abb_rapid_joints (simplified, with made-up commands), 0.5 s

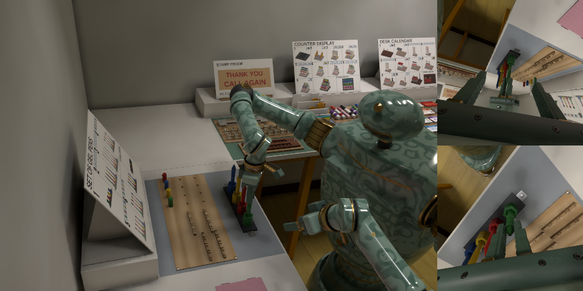R joints 130 58 -109 133 -109 101 -90, 395 -229 123, -1 0 -100, 76 66 -1, 15. L joints 92 37 -64 131 116 -77 22, 385 -7 197, -2 -71 -71, 100 -2 0, 80. Torso joints 213. Base. Camera 990 510 901, -45 -72 -53, -87 50 5
T_ROB_R: MoveAbsJ [129.9,58.0,-109.2,133.1,-108.8,100.6,-90.0], v10, fine, tool0;
T_ROB_R: g_MoveTo 15.3;
T_ROB_L: MoveAbsJ [91.9,37.5,-64.3,130.5,115.9,-76.7,22.2], v10, fine, tool0;
T_ROB_L: g_MoveTo 80.0;
Set_torso [213.0];
Set_base [0.0,0.0,0.0];

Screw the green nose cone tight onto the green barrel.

T_ROB_R: MoveAbsJ [124.9,59.1,-103.7,133.1,-111.5,103.9,-23.5], v50, fine, tool0;
T_ROB_R: g_MoveTo 11.2;
